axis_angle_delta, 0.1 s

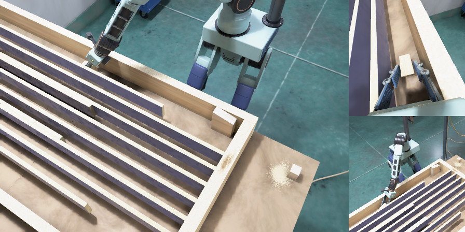R 401 -525 58, 0 -58 -82, -100 0 0, 45. Camera 1056 359 1146, -47 -30 -83, -52 85 -2

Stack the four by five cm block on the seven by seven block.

position: 0.0 0.0 0.4
